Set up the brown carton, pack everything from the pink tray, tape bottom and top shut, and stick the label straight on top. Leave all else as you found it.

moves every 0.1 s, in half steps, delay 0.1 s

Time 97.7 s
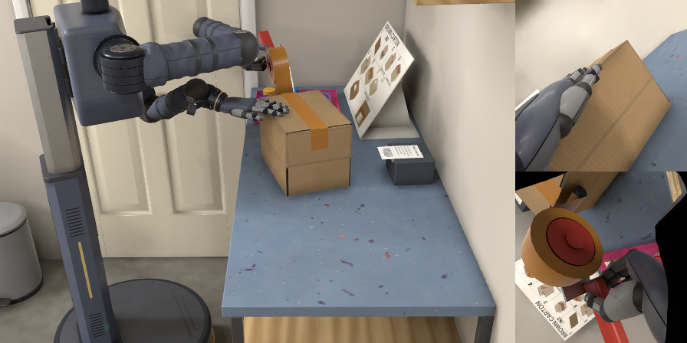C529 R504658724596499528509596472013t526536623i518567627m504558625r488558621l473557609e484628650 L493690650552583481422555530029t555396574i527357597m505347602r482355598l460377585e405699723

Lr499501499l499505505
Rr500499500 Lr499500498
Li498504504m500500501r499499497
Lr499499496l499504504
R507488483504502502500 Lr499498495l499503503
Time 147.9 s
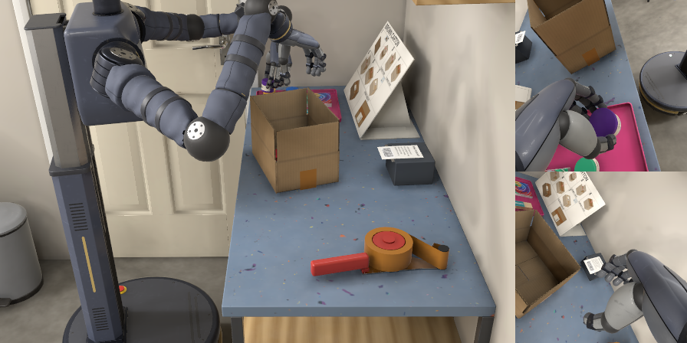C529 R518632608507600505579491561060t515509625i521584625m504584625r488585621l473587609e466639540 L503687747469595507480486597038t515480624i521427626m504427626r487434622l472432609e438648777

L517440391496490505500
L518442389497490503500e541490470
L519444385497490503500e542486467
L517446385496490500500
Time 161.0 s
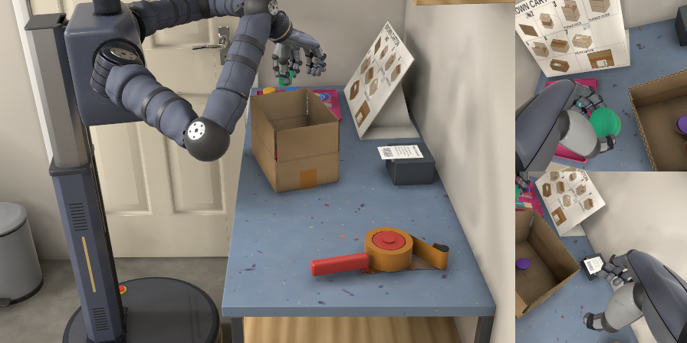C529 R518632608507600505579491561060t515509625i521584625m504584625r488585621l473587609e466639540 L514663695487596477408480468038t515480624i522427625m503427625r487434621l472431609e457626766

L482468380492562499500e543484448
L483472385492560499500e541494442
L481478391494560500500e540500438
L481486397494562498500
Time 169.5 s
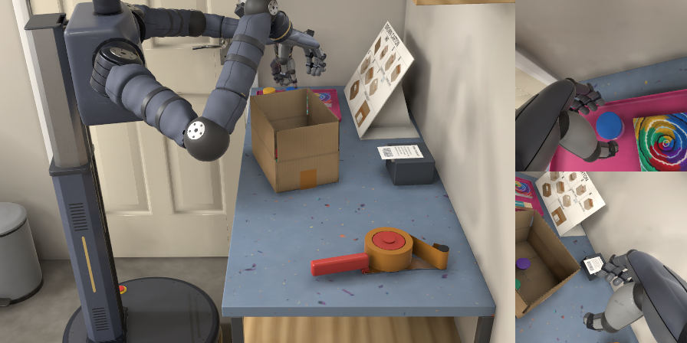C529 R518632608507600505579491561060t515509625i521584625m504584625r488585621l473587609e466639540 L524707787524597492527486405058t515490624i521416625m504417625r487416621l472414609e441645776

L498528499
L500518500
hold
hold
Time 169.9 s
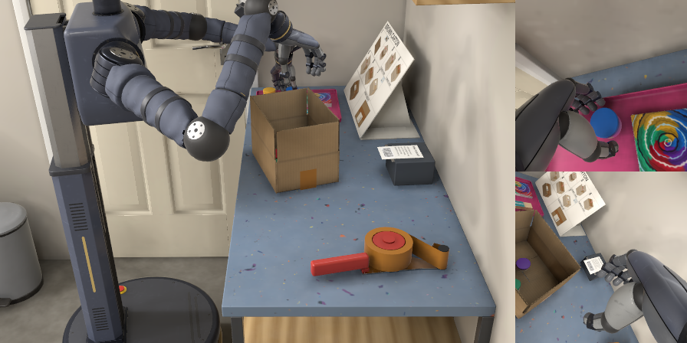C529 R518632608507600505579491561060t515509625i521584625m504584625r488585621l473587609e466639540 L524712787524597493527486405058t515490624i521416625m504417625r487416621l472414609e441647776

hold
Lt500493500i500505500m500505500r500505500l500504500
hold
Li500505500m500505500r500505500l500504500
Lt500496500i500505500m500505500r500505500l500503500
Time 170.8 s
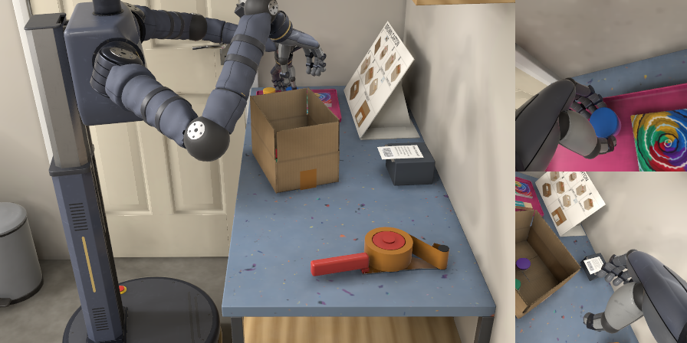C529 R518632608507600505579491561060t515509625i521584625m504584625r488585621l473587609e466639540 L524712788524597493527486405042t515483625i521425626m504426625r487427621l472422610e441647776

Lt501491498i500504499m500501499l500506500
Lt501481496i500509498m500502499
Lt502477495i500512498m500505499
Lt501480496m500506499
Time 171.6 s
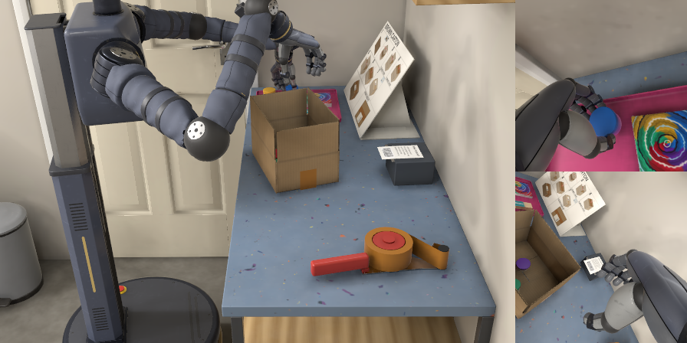C529 R518632608507600505579491561060t515509625i521584625m504584625r488585621l473587609e466639540 L525708787523597491523486404039t515479624i521425625m503426625r488431621l472429610e440644777

L505426451486554508500
L507426424485560507500
L508432405486558503500
L506438391489556500500
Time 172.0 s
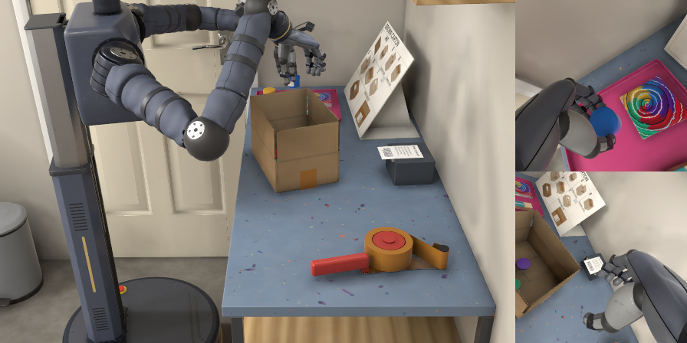C529 R518632608507600505579491561060t515509625i521584625m504584625r488585621l473587609e466639540 L526693771512596474483476404039t515479624i521425625m504426625r488431621l472429610e437639780

L504440384490554498500e509480499
L503444382490552498500e515478495
L501446381492550497500
L500448379493550495500
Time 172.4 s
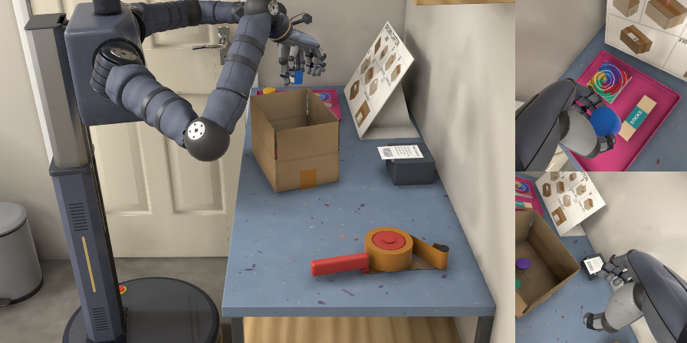C529 R518631608507600505579491561060t515509625i521584625m504584625r488585621l473587609e466639540 L526680746501594466448472420039t515479624i521425625m504426625r488431621l472429610e440635779

L498450378493548495500
L498452378493548495500
L496454379494550493500
L494454378494550493500e540484468
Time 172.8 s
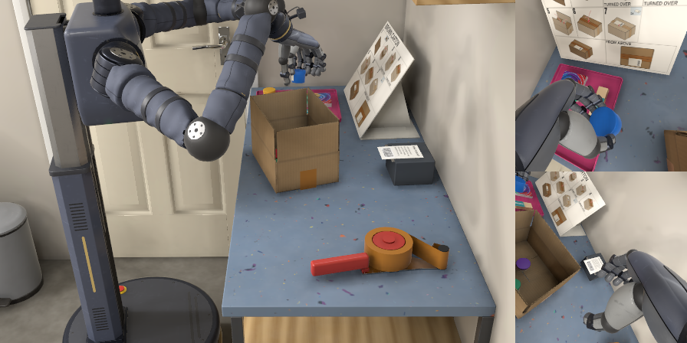C529 R518632608507600505579491561060t515509625i521584625m504584625r488585621l473587609e466639540 L526671722493593464424471441039t515479624i521425625m504426625r488431621l472429610e446634775

L493454376496550494500
L491456375496550492500
L489458374496552492500
L489460374496556492500
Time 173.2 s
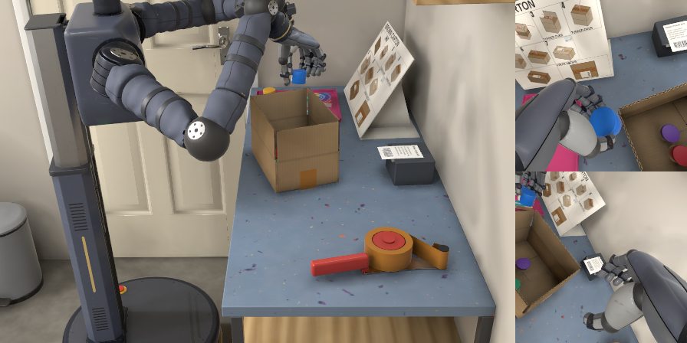C529 R518632608507600505579491561060t515509625i521584625m504584625r488585621l473587609e466639540 L524661692483593466405475480039t515479624i521425625m504426625r488431621l472429610e458631764

L486464376499558491500
L485468379499558491500e543486435
L484476387499560491500e540484434
L484484398499560491500
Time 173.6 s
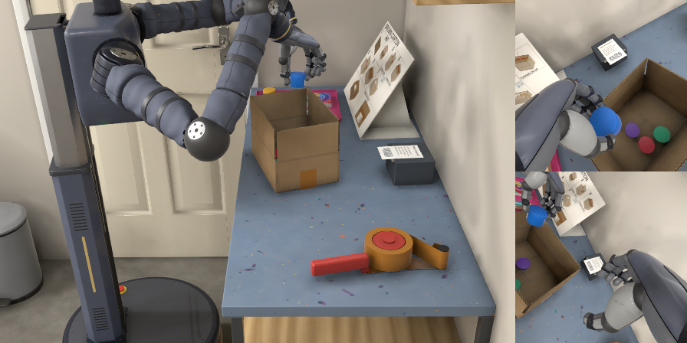C529 R518632608507600505579491561060t515509625i521584625m504584625r488585621l473587609e466639540 L521654667476594476404481523039t515479624i521425625m504426625r488431621l472429610e468628750

L484496411502560490500
L487506425503560491500
L489522443503560491500
L490538462505560491500
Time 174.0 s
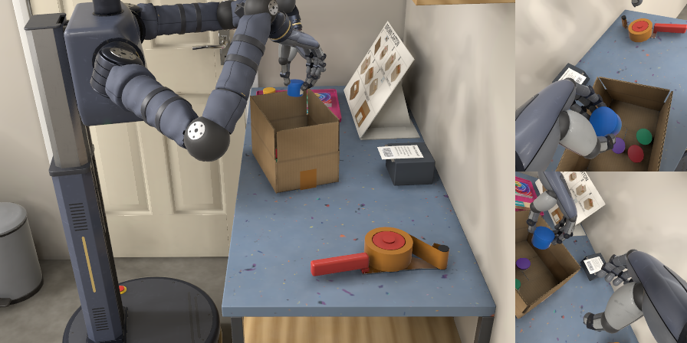C529 R518632608507600505579491561060t515509625i521584625m504584625r488585621l473587609e466639540 L519654652474596488420485558039t515479624i521425625m504426625r488431621l472429610e473629739

L495536479505546493500
L498518493501522496500
hold
hold
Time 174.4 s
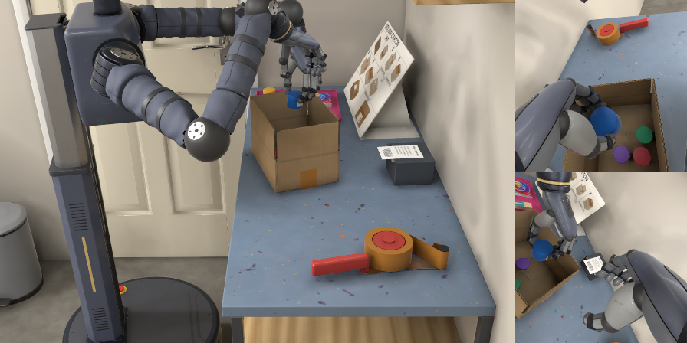C529 R518632608507600505579491561060t515509625i521584625m504584625r488585621l473587609e466639540 L518660648475597497437486577039t515479624i521425625m504426625r488431621l472429610e474632733

hold
hold
L500542500
L500584500
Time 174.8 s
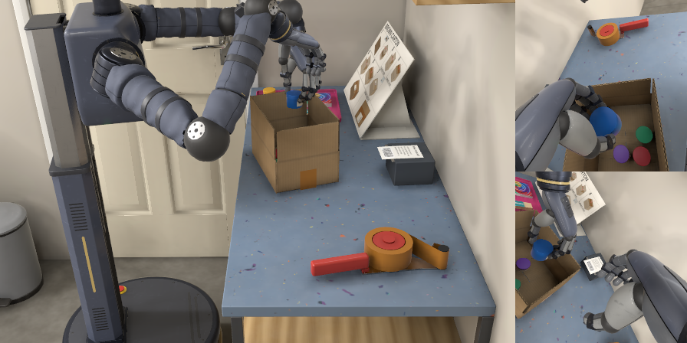C529 R518632608507600505579491561060t515509625i521584625m504584625r488585621l473587609e466639540 L518663648476597497437487577039t515479624i521425625m504426625r488431621l472429610e474634734

L499604502
L499600502e489544507
L500602500
L500600500
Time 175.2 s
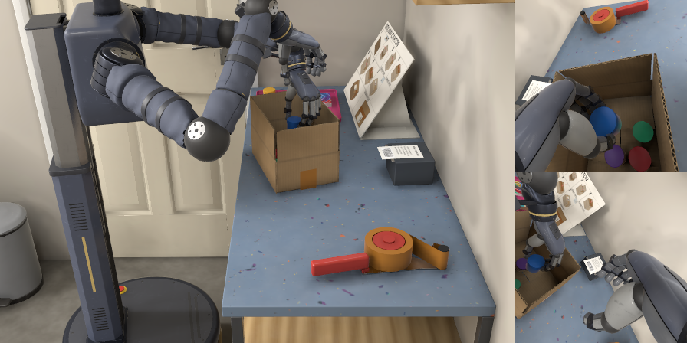C529 R518632608507600505579491561060t515509625i521584625m504584625r488585621l473587609e466639540 L518686648475597497437486577039t515479624i521425625m504426625r488431621l472429610e472645735

L498598499
L500592500
L500574500
L497552501
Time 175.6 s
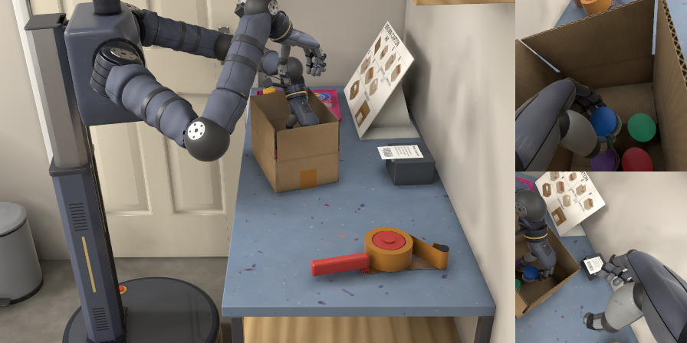C529 R518632608507600505579491561060t515509625i521584625m504584625r488585621l473587609e466639540 L518705648475597497437486577039t515479624i521425625m504426625r488431621l472429610e469655733

L500536500
L500530500
L500520500
hold
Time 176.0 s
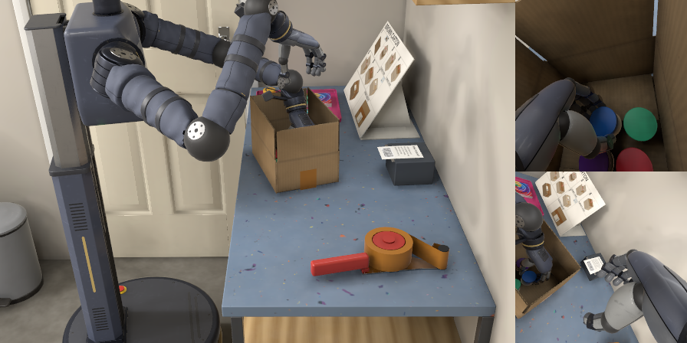C529 R518632608507600505579491561060t515509625i521584625m504584625r488585621l473587609e466639540 L518712648475597497437487577039t515480624i521425625m504426625r488431621l472429610e467658732

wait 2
Lt501490498i500506499m500504499
Lt500500499i500501500m500501500
Lt500501500i500498500m500498500r500498500l500498500
Lt500502500i500497500m500497500r500497500l500497500
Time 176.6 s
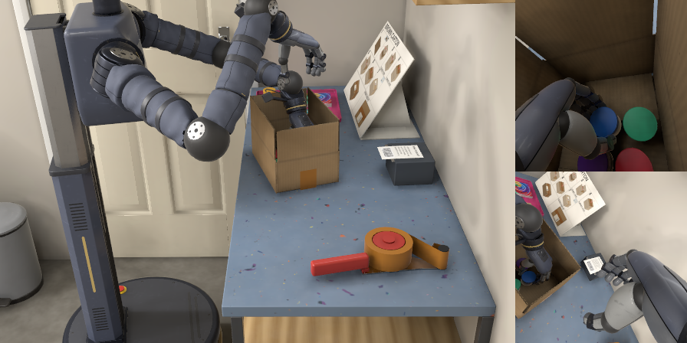C529 R518632608507600505579491561060t515509625i521584625m504584625r488585621l473587609e466639540 L518712648476597497437487577041t515482624i521425626m504426625r488431621l472429610e467658732

Lt500503500i500496500m500496500r500495500l500495500
Lt500508500i500493500m500492500r500488500l500488500
Lt500508500r500488500l501490500
hold
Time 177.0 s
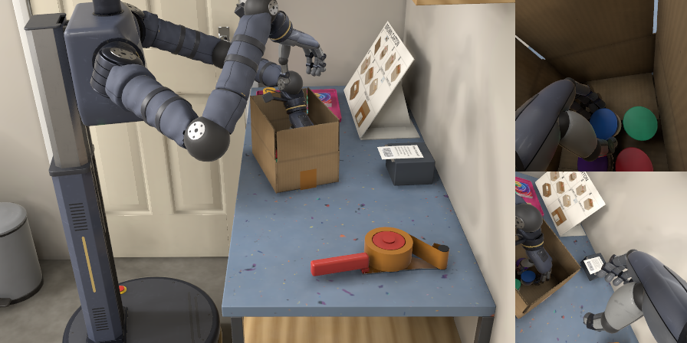C529 R518632608507600505579491561060t515509625i521584625m504584625r488585621l473587609e466639540 L518712648475597497437486577055t515488624i521418626m504418625r487420622l472418610e467658732

Lt500502500m500498500r500496500l500496499
hold
L498488499
L498468499
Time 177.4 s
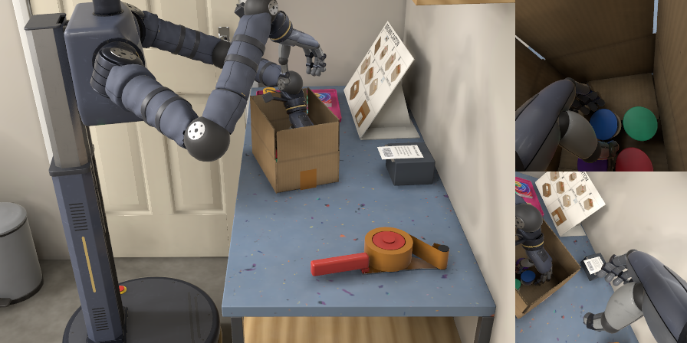C529 R518632608507600505579491561060t515509625i521584625m504584625r488585621l473587609e466639540 L518711648475597497437486577059t515490624i521417626m504416625r487416622l472414609e467658732

L500436500e511466510
L500400500e517448511
L500376500e520438510
L500368500e519436505
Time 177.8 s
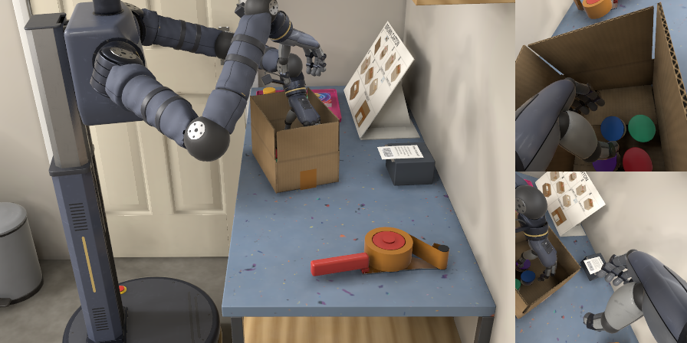C529 R518632608507600505579491561060t515509625i521584625m504584625r488585621l473587609e466639540 L518692648476597497437487577059t515490624i521417626m504416625r487416622l472414609e471648734

L500368500e516436502
L500370500e517430494
L502386505488504504500
L506416513465510508500
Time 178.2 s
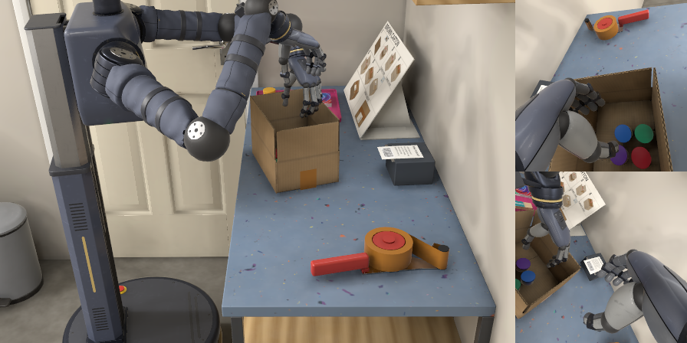C529 R518632608507600505579491561060t515509625i521584625m504584625r488585621l473587609e466639540 L518664648475597494438489578059t515490624i521417626m504416625r487416622l472414609e474635735

L517448536450514514500
L530466564444514518500
L536484592453510517500
L533504612471504515500
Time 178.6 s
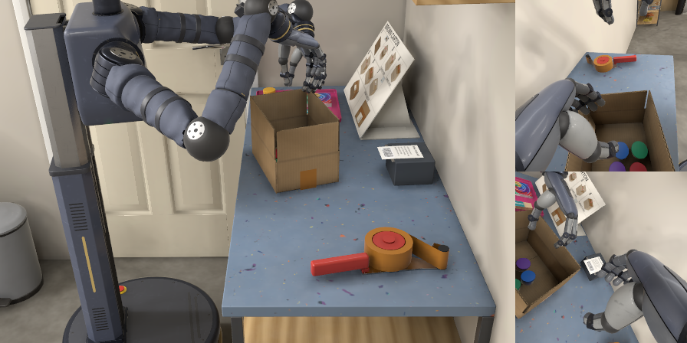C529 R518632608507600505579491561060t515509625i521584625m504584625r488585621l473587609e466639540 L522655656465587466445510583059t515490624i521417626m504416625r487416622l472414609e470642740

L522518624487498512500
L513526626497496508500
L505532625504494506500e466502558
L499534623509492503500e466496558
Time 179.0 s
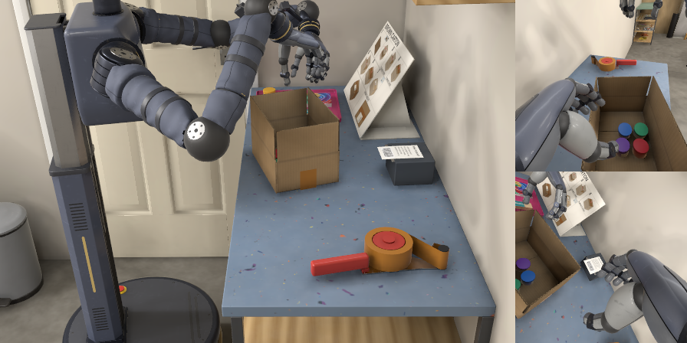C529 R518632608507600505579491561060t515509625i521584625m504584625r488585621l473587609e466639540 L525660686460581458442513581059t515490624i521417626m504416625r487416622l472414609e462647753

L495534624512492502500e462496556
L491536622512490502500e462500552
L487536621514490503500e458496550
L483536620515490501500
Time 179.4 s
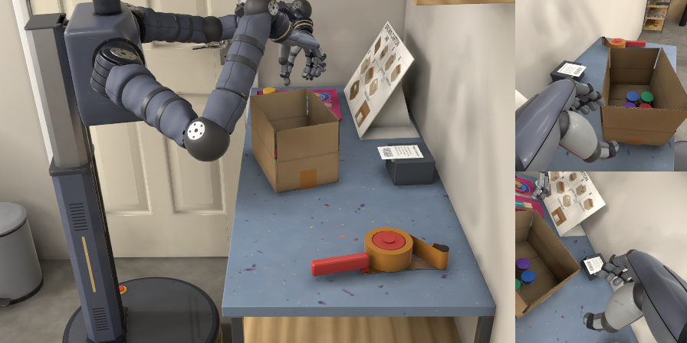C529 R518632608507600505579491561060t515509625i521584625m504584625r488585621l473587609e466639540 L523668712461584462436505577059t515490624i521417626m504416625r487416622l472414609e453646765

L481536621515490499500
L479538620517488500500
L475538619518486498500
L472538616518486498500
